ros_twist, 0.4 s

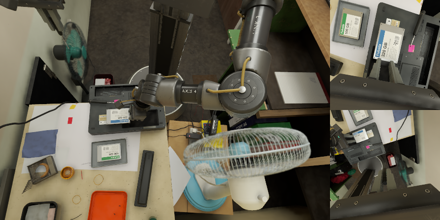R 372 -239 1115, 0 0 -100, 34 -94 1, 10. L 451 2 803, 14 -31 -94, -91 -42 0, 23. Base. Camera 681 157 1529, -38 -3 -92, -32 94 10

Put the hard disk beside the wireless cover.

right_twist: {linear: {x: 0.000, y: 0.000, z: 0.000}, angular: {x: 0.00, y: 0.00, z: 0.00}}
right_gripper: {position: 0.000}
left_twist: {linear: {x: 0.044, y: -0.114, z: -0.035}, angular: {x: 0.00, y: 0.00, z: 0.00}}
left_gripper: {position: 0.014}
cmd_vel: {linear: {x: 0.000, y: 0.000}, angular: {z: 0.000}}
